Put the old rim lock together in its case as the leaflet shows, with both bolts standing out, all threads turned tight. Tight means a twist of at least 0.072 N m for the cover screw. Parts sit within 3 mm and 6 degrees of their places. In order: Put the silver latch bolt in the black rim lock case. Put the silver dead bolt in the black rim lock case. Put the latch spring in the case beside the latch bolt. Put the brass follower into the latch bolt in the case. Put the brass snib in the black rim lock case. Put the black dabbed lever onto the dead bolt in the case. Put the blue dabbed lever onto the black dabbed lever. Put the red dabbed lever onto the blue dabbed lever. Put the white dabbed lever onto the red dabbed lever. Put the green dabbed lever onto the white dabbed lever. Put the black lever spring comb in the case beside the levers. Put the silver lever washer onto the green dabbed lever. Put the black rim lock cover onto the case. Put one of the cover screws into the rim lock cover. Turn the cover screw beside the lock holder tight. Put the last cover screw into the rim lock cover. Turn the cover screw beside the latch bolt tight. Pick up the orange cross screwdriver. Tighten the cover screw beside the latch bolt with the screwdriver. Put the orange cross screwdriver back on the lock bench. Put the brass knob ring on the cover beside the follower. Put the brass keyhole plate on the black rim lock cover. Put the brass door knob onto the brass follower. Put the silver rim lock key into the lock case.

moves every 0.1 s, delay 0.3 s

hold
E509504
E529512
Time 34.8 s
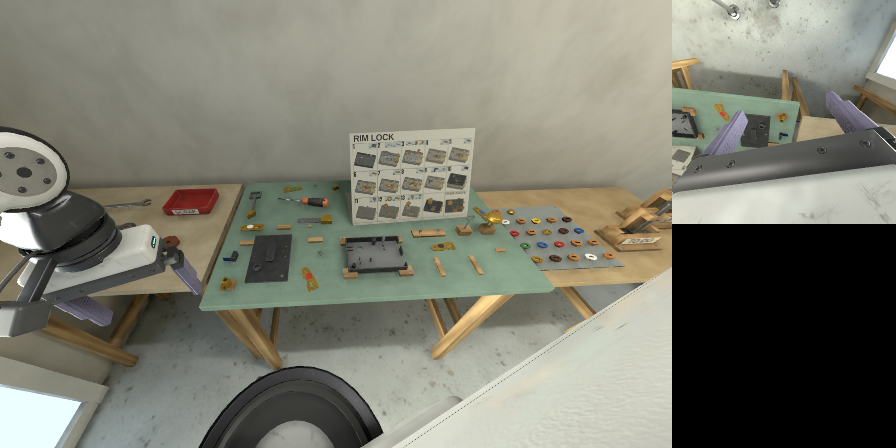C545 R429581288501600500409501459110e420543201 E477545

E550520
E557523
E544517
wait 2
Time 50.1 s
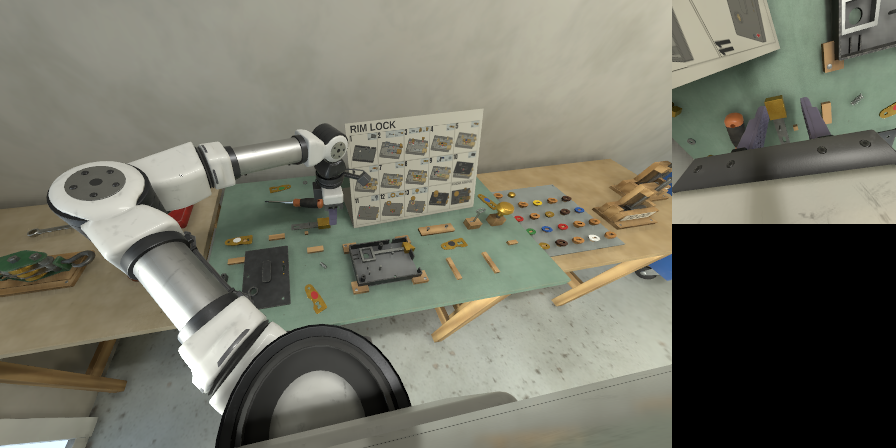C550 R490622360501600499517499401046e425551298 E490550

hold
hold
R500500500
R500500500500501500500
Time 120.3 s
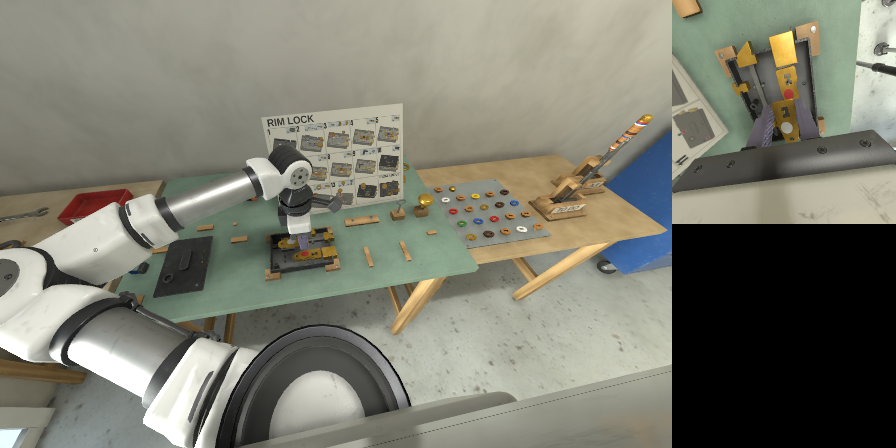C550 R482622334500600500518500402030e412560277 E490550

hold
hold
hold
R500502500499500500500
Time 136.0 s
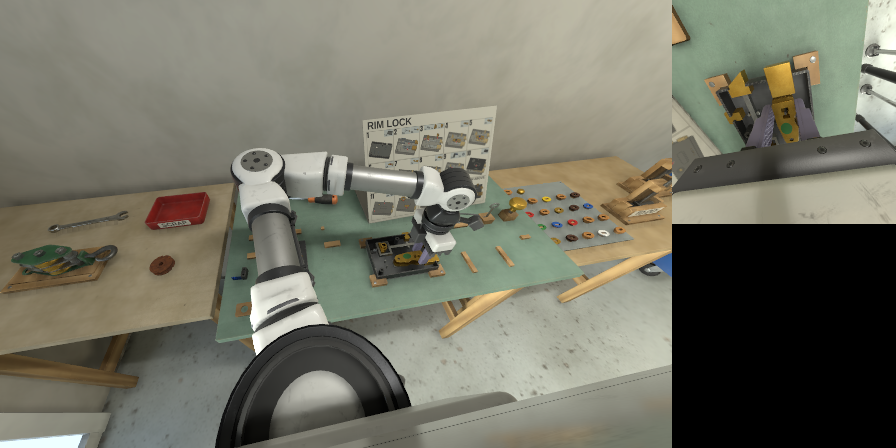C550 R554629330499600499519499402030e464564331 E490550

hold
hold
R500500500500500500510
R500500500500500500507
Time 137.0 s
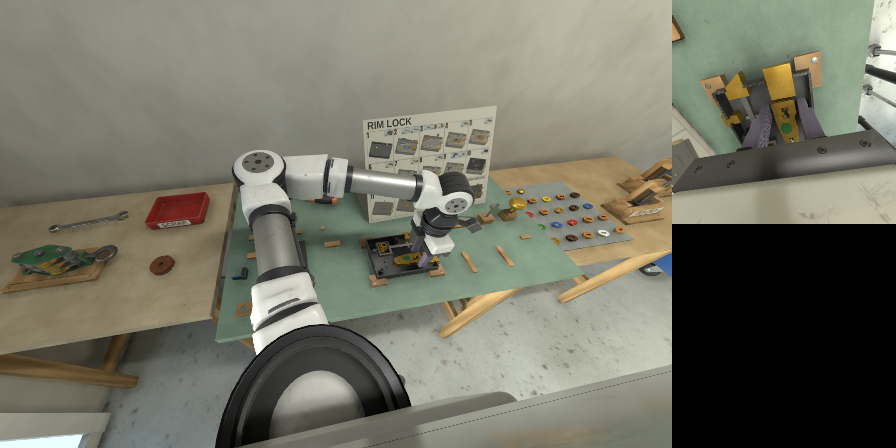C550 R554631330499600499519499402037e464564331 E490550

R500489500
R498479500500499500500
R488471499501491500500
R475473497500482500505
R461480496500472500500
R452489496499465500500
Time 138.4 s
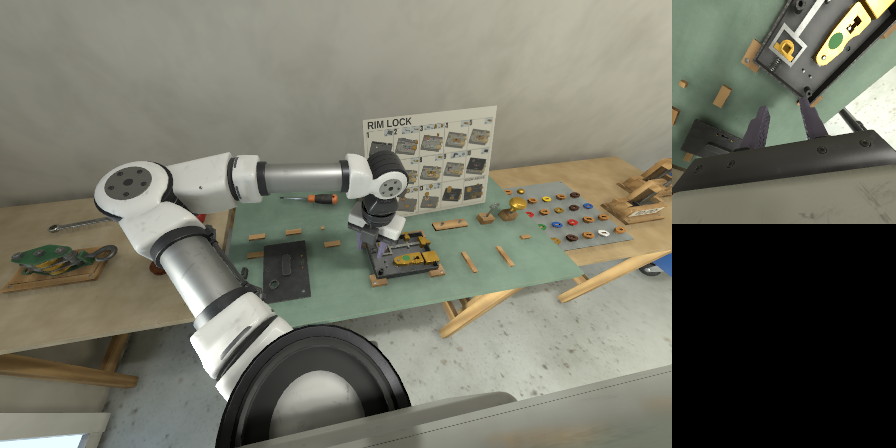C550 R514617326501600499594499466042e427554302 E490550

R448499495500462500500
R448499495499462501500
R449499495499461501500
R449499496500461500500e487499447
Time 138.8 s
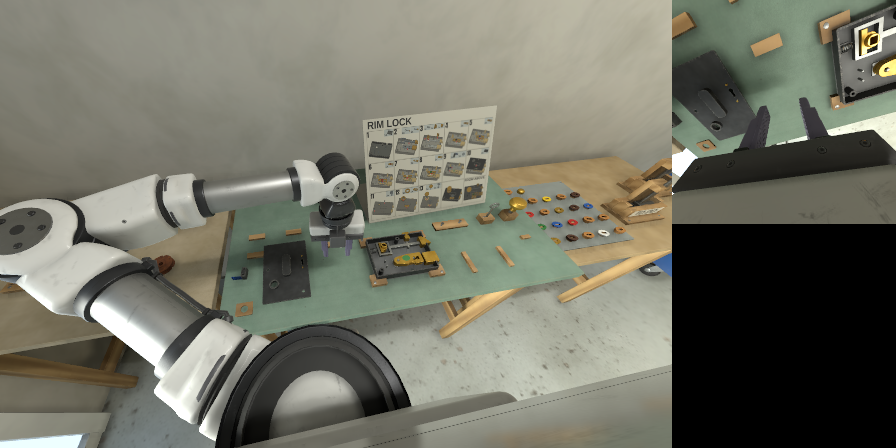C550 R493617324501600500598499520042e414552280 E490550

R448499496500461500500e490500448
R448499495500462501500e494498452
R448500495500462501500
R449501495500462501500
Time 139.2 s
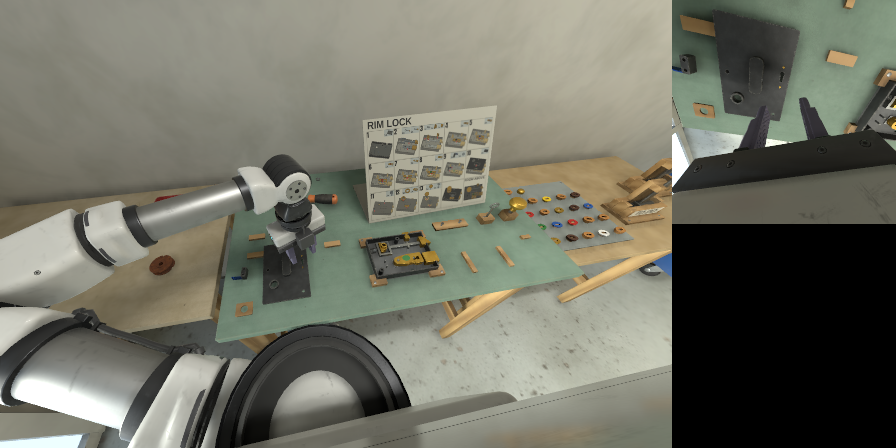C550 R473616322501600499574499568042e409551258 E490550

R450504496500463500500
R453506496500465500500
R458511497500469501500
R465515497499474501500
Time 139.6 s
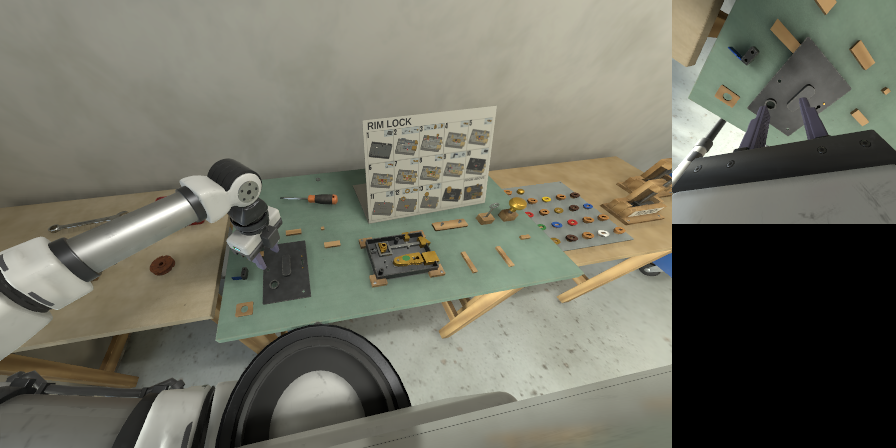C550 R452617320501600499529500596042e409549241 E490550

R477518498500483501500
R488518499500491500500
R496512500
hold
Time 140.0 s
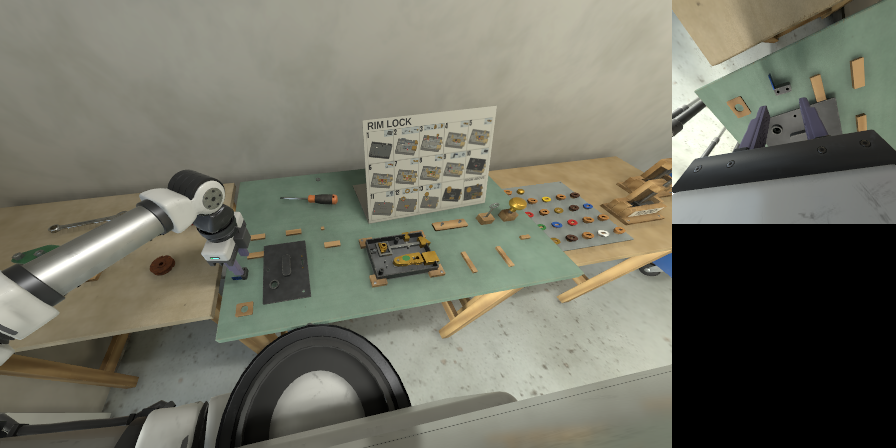C550 R438623319501600499493501600042e409550234 E490550

hold
hold
hold
R501506500
R501513501
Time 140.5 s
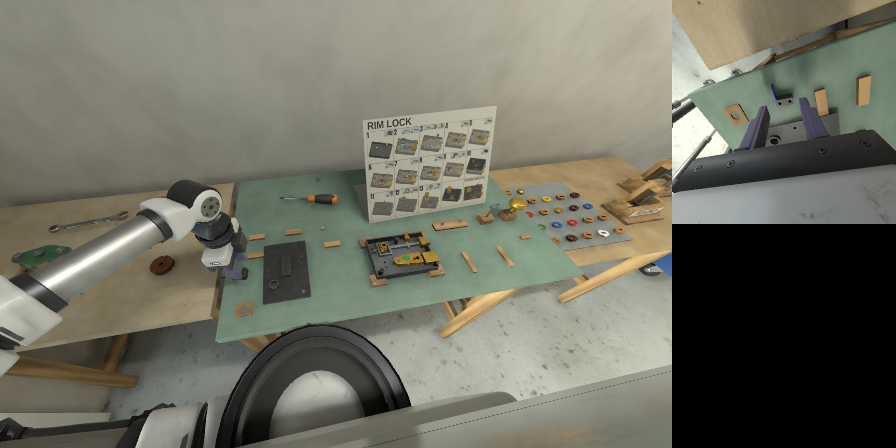C550 R437626319501600499490501599042e409552234 E490550

R501515501
R500513500
R500509500
R500507500
R500504501
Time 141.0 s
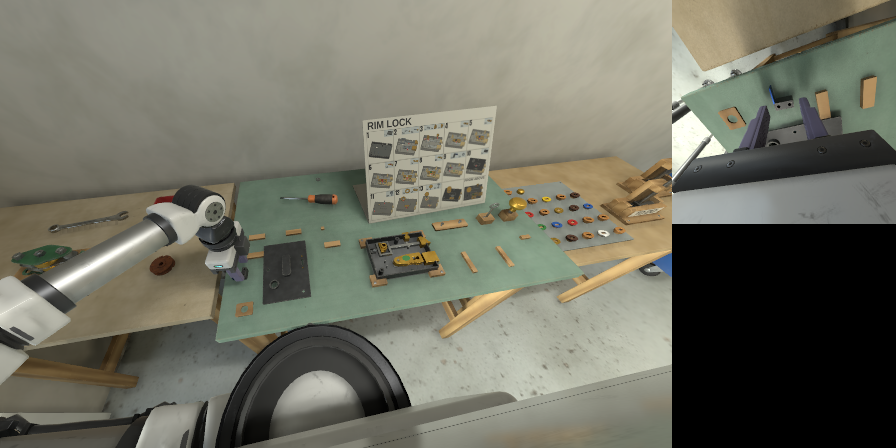C550 R437630319501600499490501600042e408554235 E490550

hold
hold
R500500499501500501460
R500500499500500501460
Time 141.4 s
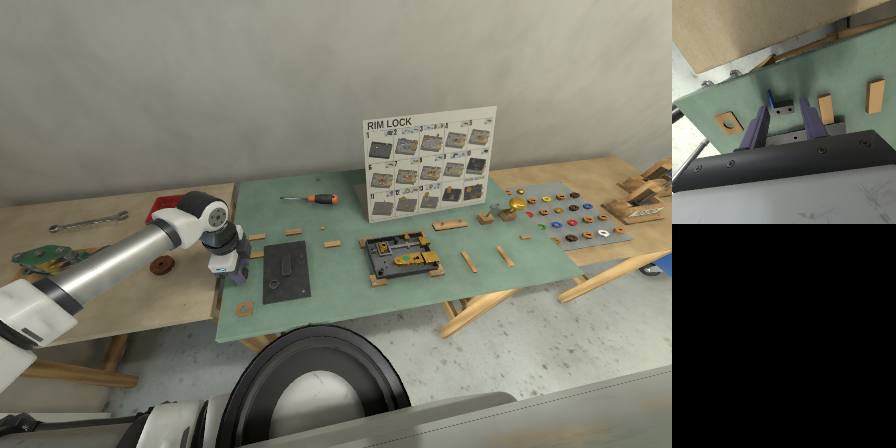C550 R437633319501600499490501600042e408555236 E490550

R500500500500500500460
hold
R500500500
R500500500500500500469
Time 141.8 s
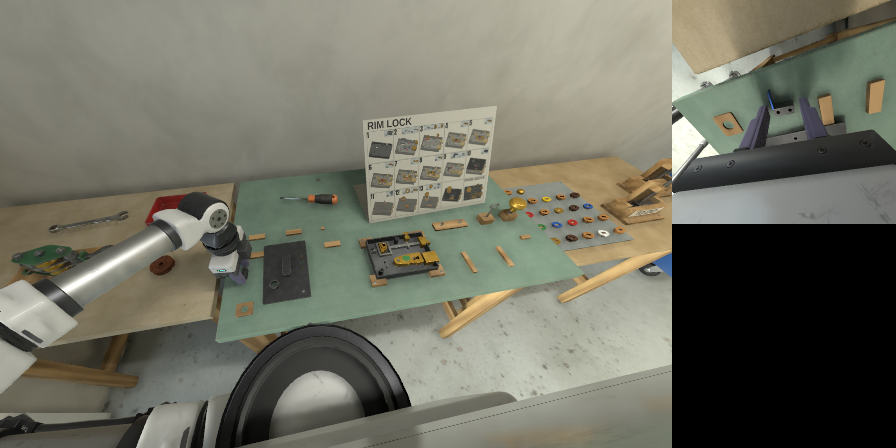C550 R437633319500600499490501600042e408555236 E490550

hold
R500500500
hold
hold
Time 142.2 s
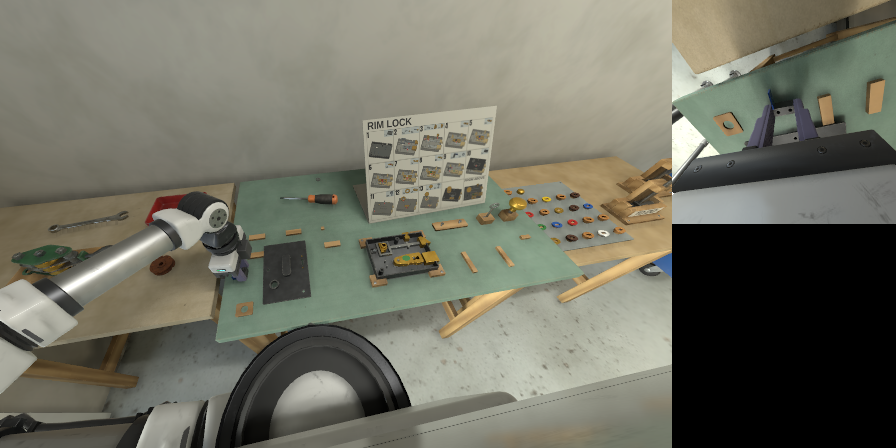C550 R437633319500600500490501600027e408555236 E490550

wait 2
R500489500
R503479500500502500500
R514474501500513500500e502492502
R527478501500525500500
R536485502500533500500
R539490503500536500500
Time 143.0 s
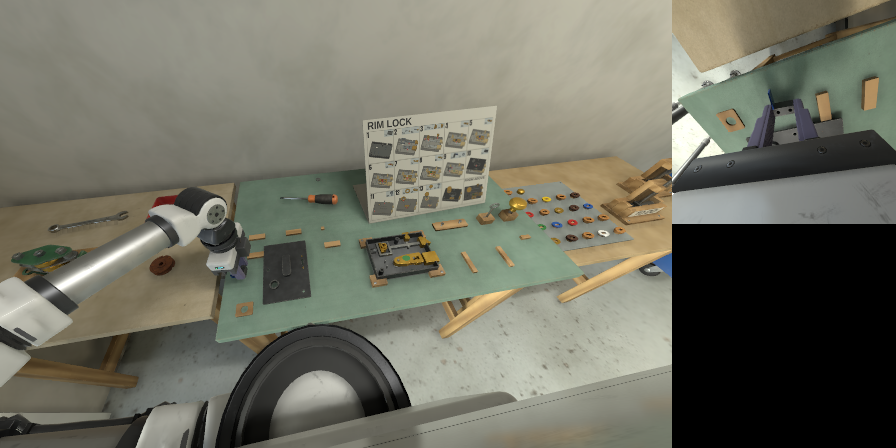C550 R438628319500600500492500600027e409552236 E490550

R541494503500537500500
R541495503500538500500
R541496503500538499500
R541496503500537499500
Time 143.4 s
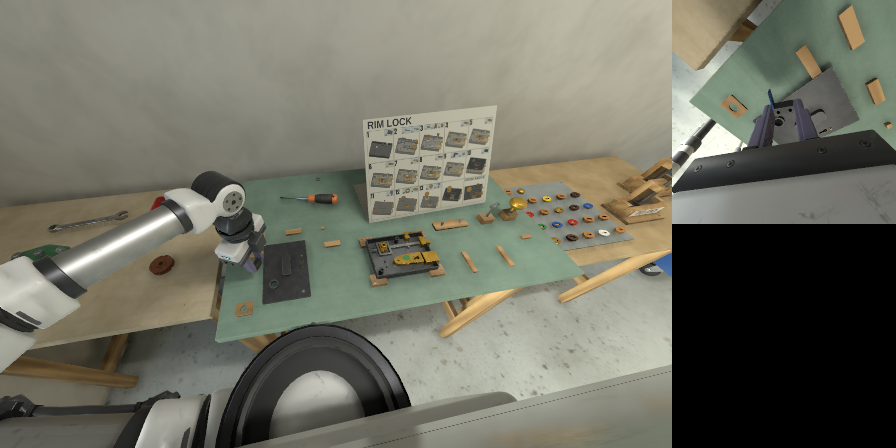C550 R452621320500600500537500593027e408551243 E490550

R541497503500537500500e501506536
R540497503500537500500
R541497503500538500500
R540496503500538500500
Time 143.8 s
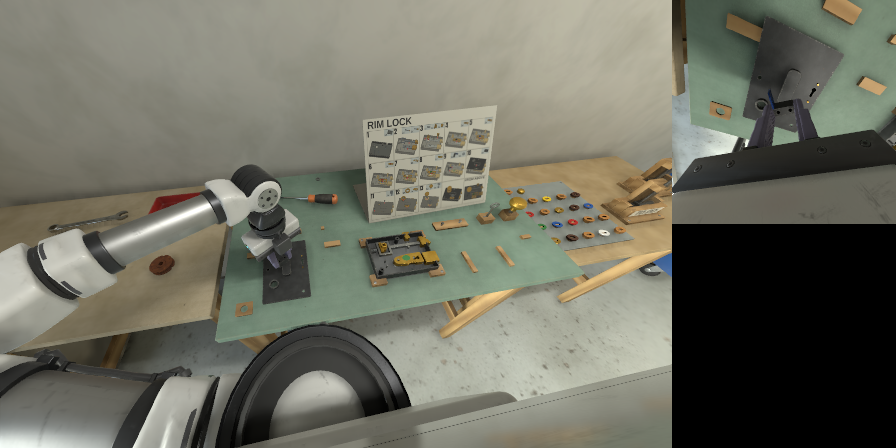C550 R469620321500600500579500561027e408552256 E490550

R541496503500537500500
R541497503500537499500
R541497503500537499500
R540497503500537499500
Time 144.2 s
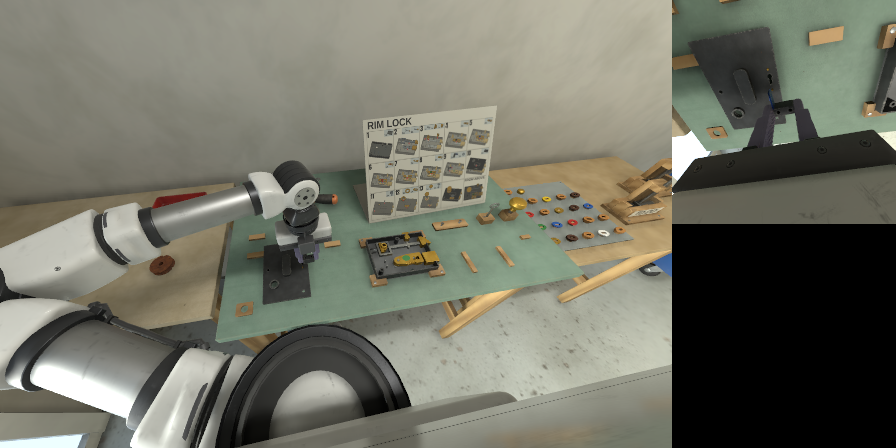C550 R485618323500600500599500513027e412553273 E490550

R540497503500537500500e522506544
R541497503500538500500e525506544
R541498503500538500500e528506543
R541499503500537500500e528505540
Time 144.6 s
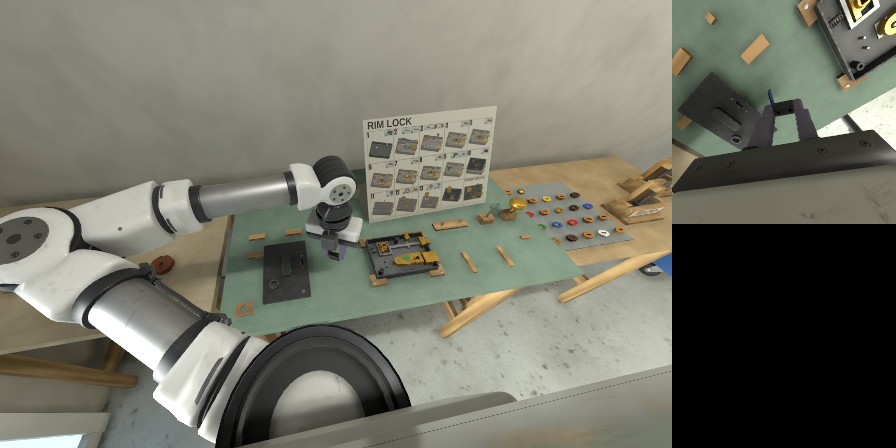C550 R501617324501600500592499462027e419555291 E490550

R540502503500536500500e530507538
R539505503500536499500
R535510502500533499500
R530515502500528500500
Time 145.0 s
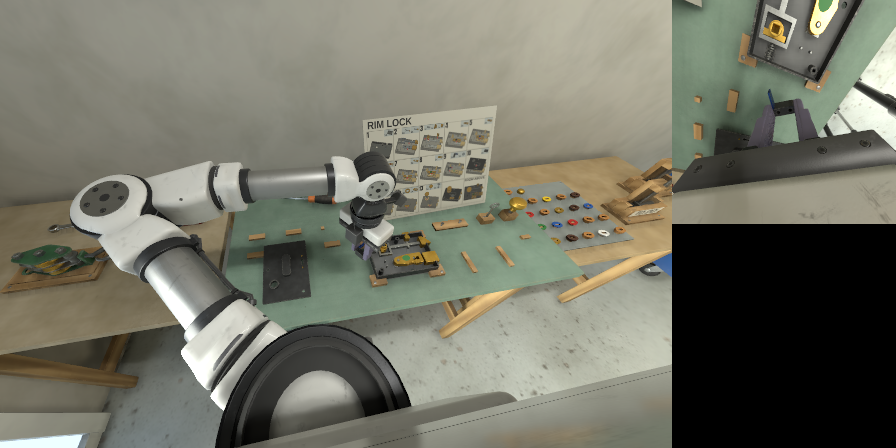C550 R517617325500600499561499421027e431557308 E490550

R519518501501518500500
R509518501501508500500
R502512500500502499500
hold
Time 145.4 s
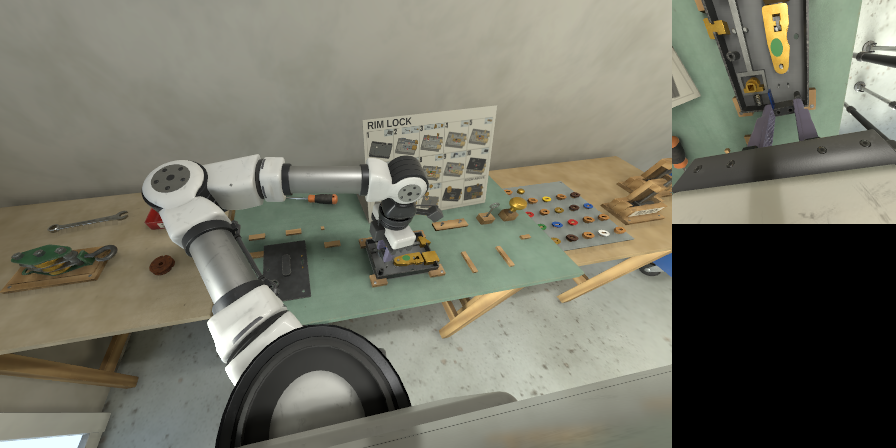C550 R531621326500600499522499402027e441561318 E490550

hold
hold
R500502501501499501500
R500504501
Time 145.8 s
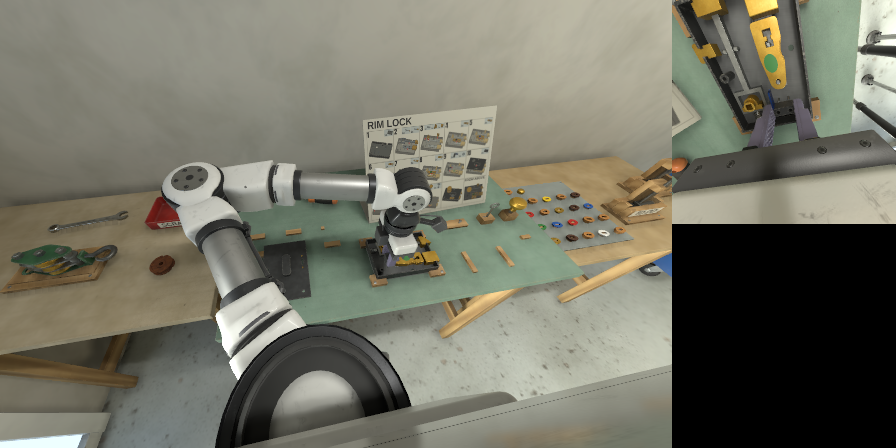C550 R532625326501600499518499402027e441563319 E490550

R500506500
R500506500
R500507500
R500508500
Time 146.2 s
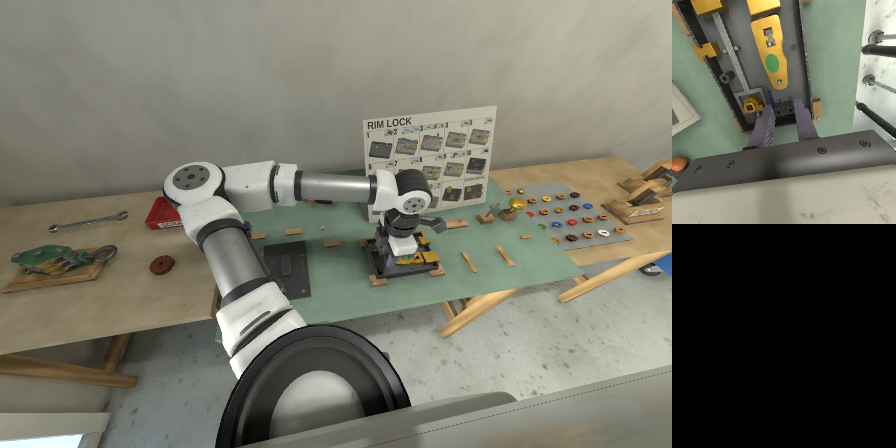C550 R532627327500600500519500402027e442563319 E490550

R500510500
R500509500
R500506500
hold
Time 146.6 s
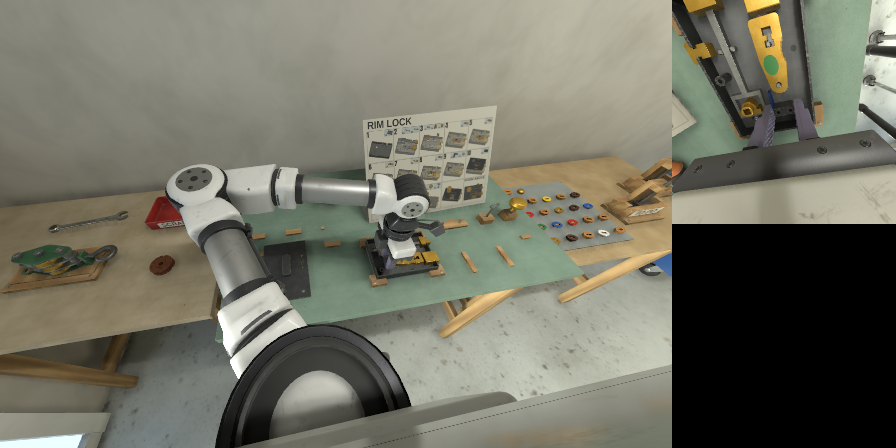C550 R532630327500600500519500402027e442564319 E490550

hold
hold
R500500500500500500510
R500500500500500500507
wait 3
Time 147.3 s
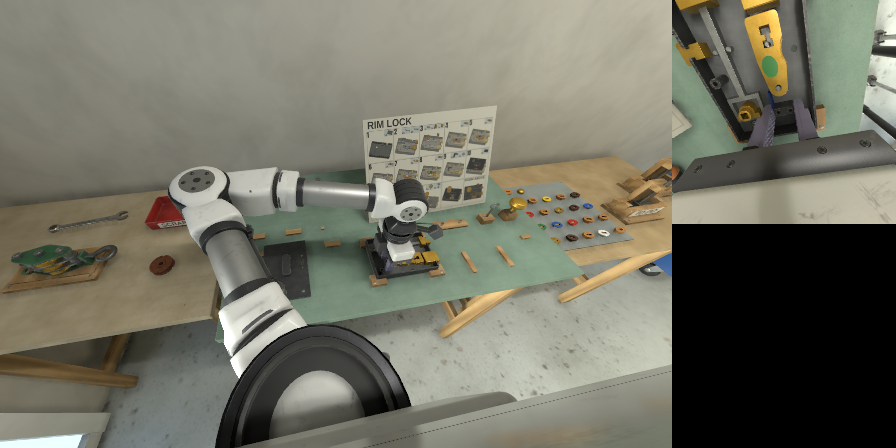C550 R532632327500600500519500402027e442565319 E490550

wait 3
R500490500
R499480501
R494471506501499500500
R486470513500498500497
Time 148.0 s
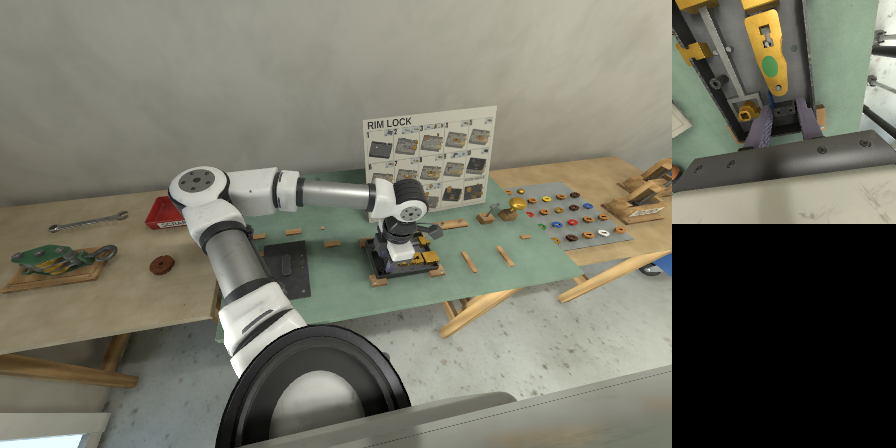C550 R532631326500600500519500402034e442564319 E490550

R472477526500497500500
R460487537500496500500
R453494543500495501500e472506476
R452497545500495501500
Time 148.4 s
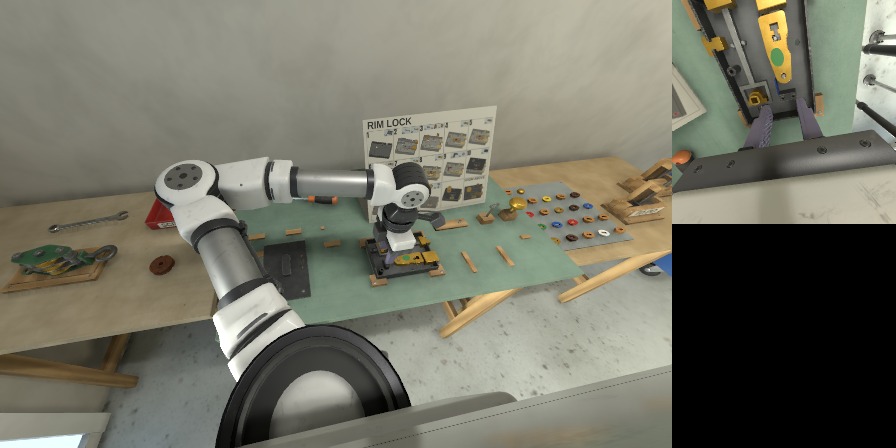C550 R528620330500600500520500402034e438559315 E490550

R452500545500495501500
R452501545500495500500
R453500546500495500500
R455500548500495500500
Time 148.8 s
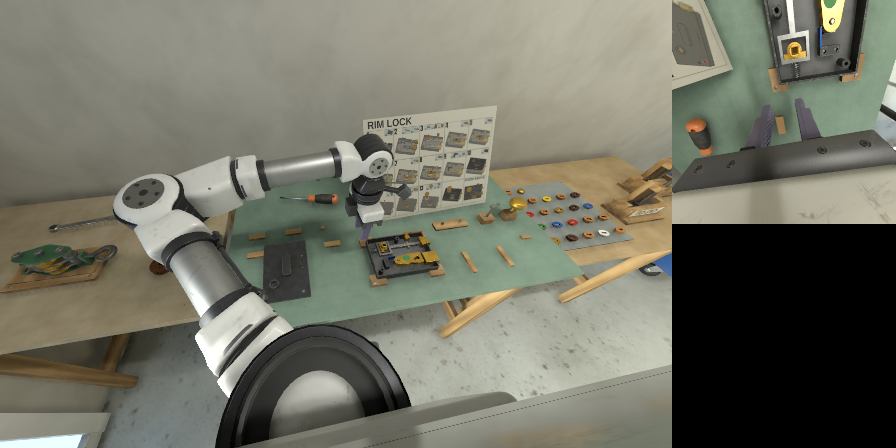C550 R510618347500600500527500404031e428562306 E490550

R459500551500495501500
R464500554501495501500
R472500558501496500500
R479500561501496500500
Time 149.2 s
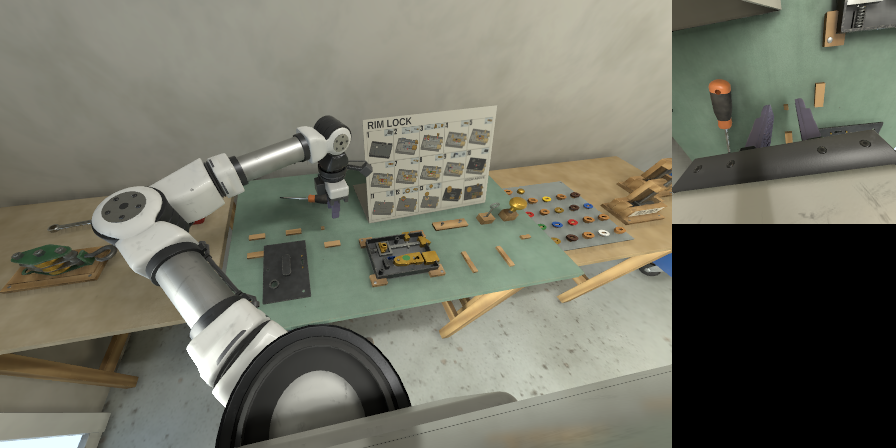C550 R491618366500600499534499406031e426563304 E490550

R488501564500497500500
R495501565501497500500
R501503561501497500500
R503507554
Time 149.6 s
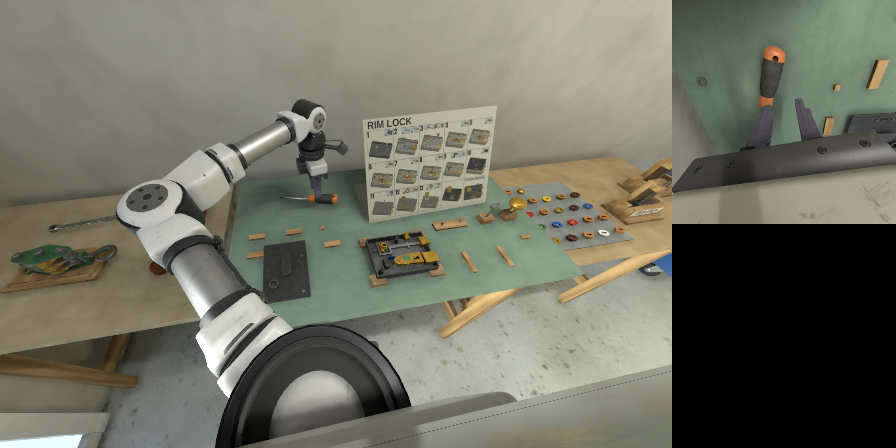C550 R479618389500600499539499408031e435564314 E490550

R504513544501498501500
R504518535
R503520522
R503519511
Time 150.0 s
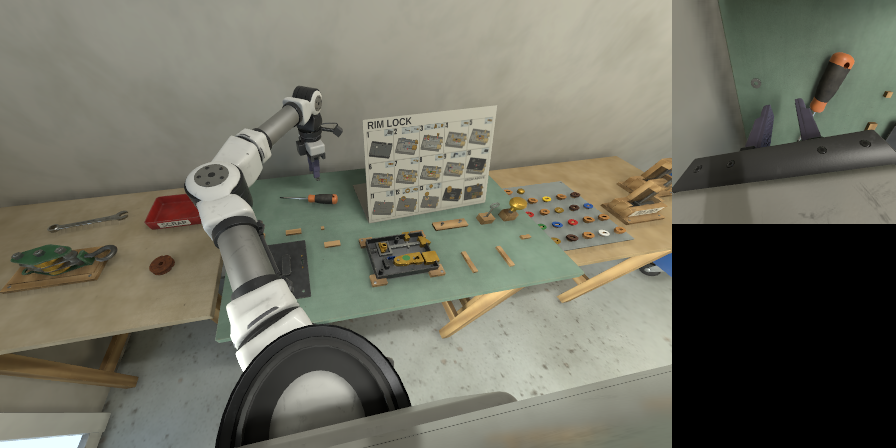C550 R478621414500600499543499410031e454566327 E490550

R502512504
hold
hold
R501500500500500500500
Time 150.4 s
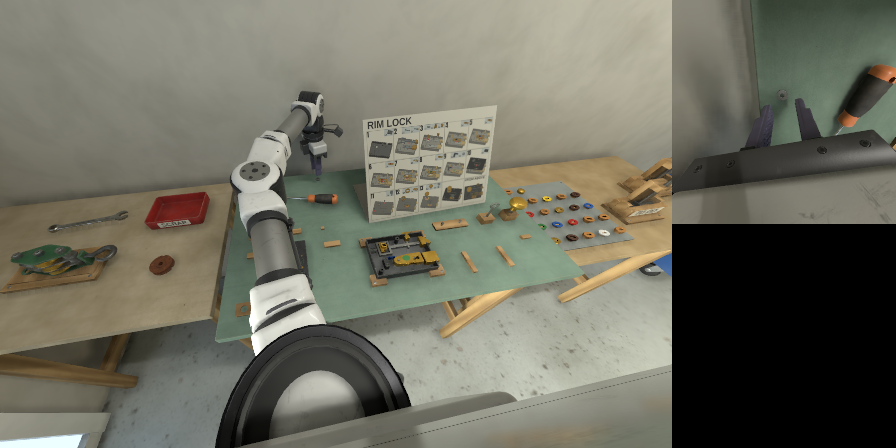C550 R479628419500600499543500410031e462570331 E490550

hold
hold
R502507501
R502513502500500499500
R502516502
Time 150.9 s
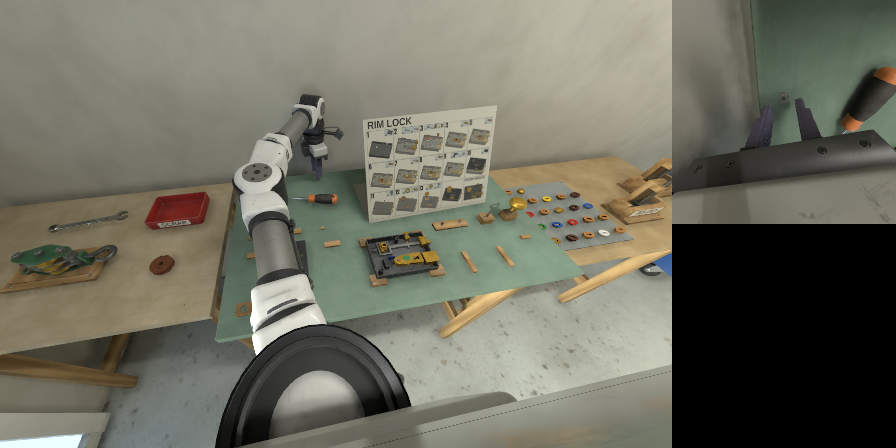C550 R479628420500600500543500410031e462570331 E490550

R500513501
R500510500
R500507500
R500504500
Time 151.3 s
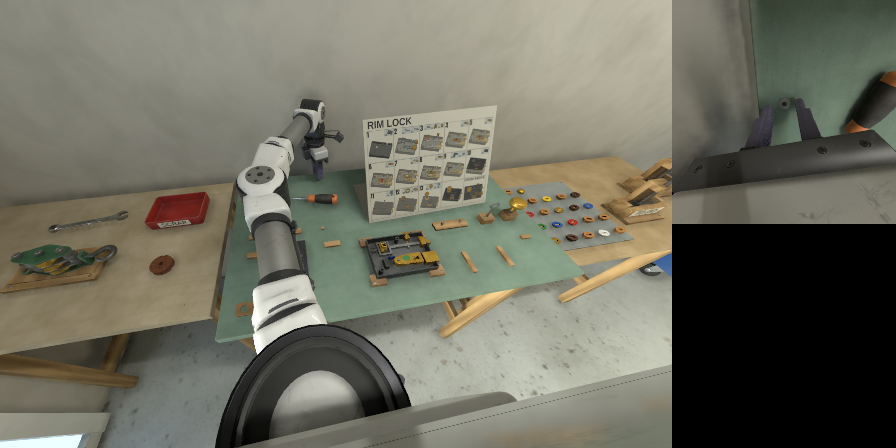C550 R480633420501600499543499410031e463573331 E490550

hold
hold
R500500500500500500469
hold
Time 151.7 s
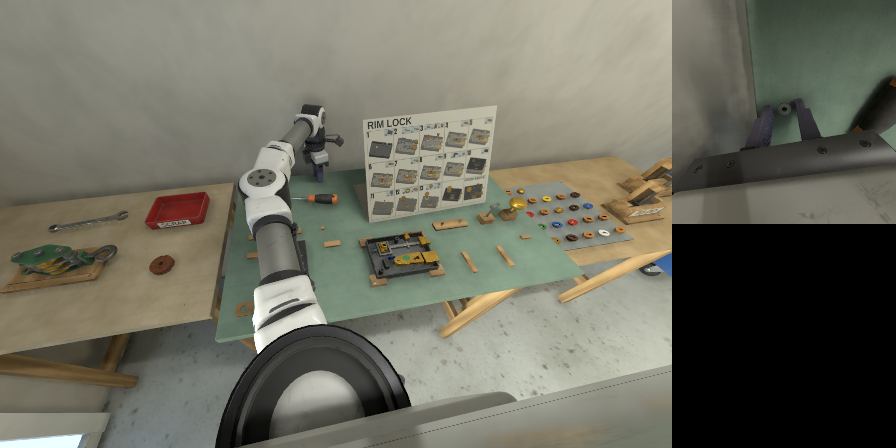C550 R480635420501600500543499410031e463574331 E490550

hold
hold
hold
hold
hold
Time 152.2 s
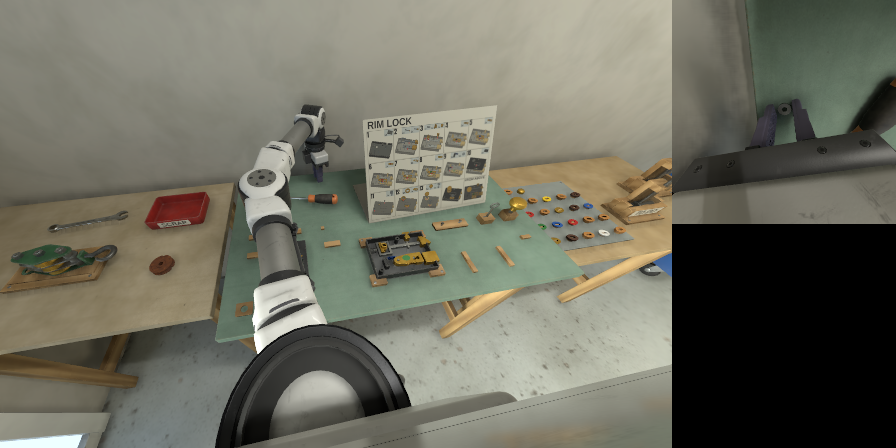C550 R480635420501600500543499410017e463574331 E490550

hold
R500489500
R500476500
R500458499
R499448496
R495444486500499500500
